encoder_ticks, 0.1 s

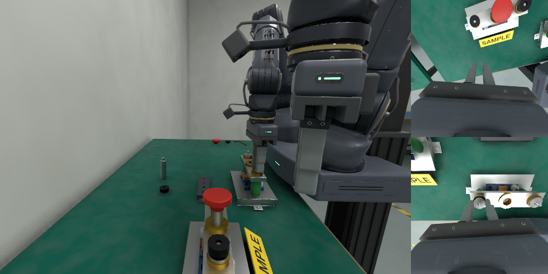R joints -55 56 7 94 -21 50 71, 277 184 112, 0 0 -100, 9 -100 0, 26. L joints 50 4 10 103 -18 61 -54, 302 486 217, 0 0 -100, -35 -94 0, 15. Torso joints 508. Base. Camera 413 696 314, 2 -97 -23, -100 -2 1
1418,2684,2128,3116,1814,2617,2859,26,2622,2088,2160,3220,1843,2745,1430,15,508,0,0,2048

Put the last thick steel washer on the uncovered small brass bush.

1418,2690,2126,3118,1812,2609,2860,0,2622,2088,2160,3220,1843,2745,1429,15,508,0,0,2048
